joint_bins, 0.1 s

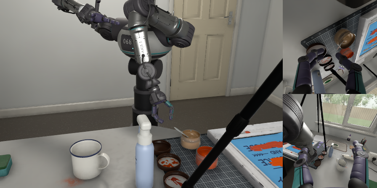R joints 141 45 58 137 -12 20 31, 301 14 1150, 48 88 -7, 86 -45 24, 83, tips 0 -50 96, 8 49 97, -8 49 97. L joints 124 -22 -12 119 -50 -9 -12, 299 255 838, 9 48 -87, -32 84 43, 22, tips 0 17 96, 8 -16 96, -8 -16 96. Torso joints 301. Camera 997 579 1219, -80 -48 -36, -52 86 0

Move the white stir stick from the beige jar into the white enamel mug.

128 128 128 128 128 128 128 255 128 128 128 128 128 128 128 128 128 122 129 121 126 126 134 128 69 128 128 128 128 128 128 128 128 128 128
